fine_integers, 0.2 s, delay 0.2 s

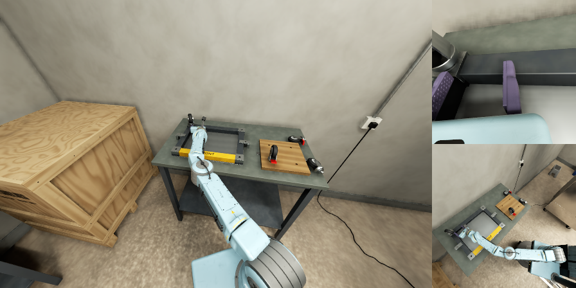R 955 15 30, 95 -26 -19, -27 -96 -2, 72. Camera 23 162 618, 75 -20 -63, -26 -96 0
95517,1481,2971,22842,-3269,18892,7200

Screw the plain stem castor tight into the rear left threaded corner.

96045,-1564,3574,22847,-3271,18895,7200
